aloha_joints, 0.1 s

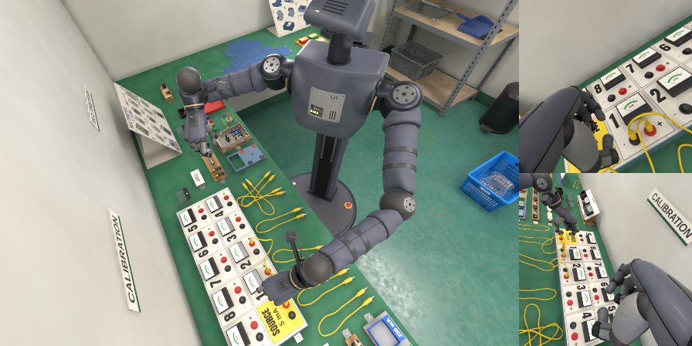R joints 61 59 -24 117 86 -94 30, 469 -246 371, -7 19 -98, 93 37 0, 12, tips 18 28 106, 17 66 108, 6 43 74, -10 41 66, -21 39 60. L joints 65 20 -56 57 73 -61 -6, 693 84 128, -12 -17 -98, -81 58 0, 11, tips 17 -28 106, 18 -66 107, 7 -43 74, -10 -40 66, -22 -39 60. Torso joints 718. Base. Camera 837 203 975, -47 -36 -81, -50 86 -9
[1.133, 0.347, -0.984, 0.999, 1.273, -1.060, -0.111, 0.12, 0.017, -0.028, 0.106, 0.018, -0.066, 0.107, 0.007, -0.043, 0.074, -0.010, -0.040, 0.066, -0.022, -0.039, 0.060, 1.067, 1.027, -0.424, 2.046, 1.500, -1.647, 0.526, 0.13, 0.018, 0.028, 0.106, 0.017, 0.066, 0.108, 0.006, 0.043, 0.074, -0.010, 0.041, 0.066, -0.021, 0.039, 0.060, 0.718, 0.000, 0.000, 0.000]

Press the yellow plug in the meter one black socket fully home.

[1.084, 0.331, -0.991, 0.992, 1.247, -1.007, -0.115, 0.12, 0.017, -0.028, 0.106, 0.018, -0.066, 0.107, 0.007, -0.043, 0.074, -0.010, -0.040, 0.066, -0.021, -0.039, 0.060, 1.067, 1.028, -0.423, 2.047, 1.501, -1.647, 0.527, 0.13, 0.018, 0.027, 0.106, 0.018, 0.067, 0.107, 0.006, 0.044, 0.075, -0.010, 0.041, 0.066, -0.021, 0.039, 0.059, 0.718, 0.000, 0.000, 0.000]
